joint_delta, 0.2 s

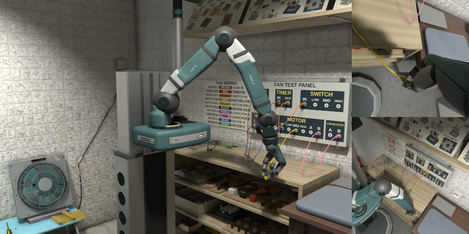R joints -39 38 120 13 -5, 376 269 41, -32 -33 -89, 64 61 -46, 0, tips 15 35 125, 17 55 125, 6 45 63. Torso joints 660. Base. Camera 1079 -827 457, -75 65 -14, 65 76 -1

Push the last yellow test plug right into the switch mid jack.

R493511473519446499t503516495i502484493m500500500 B500500500
